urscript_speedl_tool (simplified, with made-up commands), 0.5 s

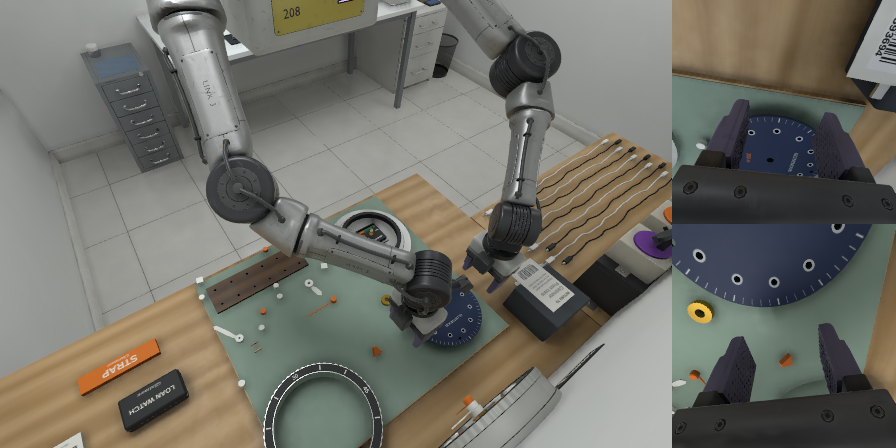R 160 677 306, 0 100 0, 56 0 -83, 60. L 339 677 426, 0 100 0, 56 0 -83, 60. Base. Camera 756, 1 77 64, 100 -2 0

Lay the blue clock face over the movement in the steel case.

right: speedl(in_tool([0.006, 0.000, 0.078, 0.00, 0.00, 0.00]), a=5)
right: rq_move(93)
left: speedl(in_tool([-0.008, 0.000, 0.078, -0.01, 0.00, 0.02]), a=5)
left: rq_move(92)
set_base([0.000, 0.000, 0.000])
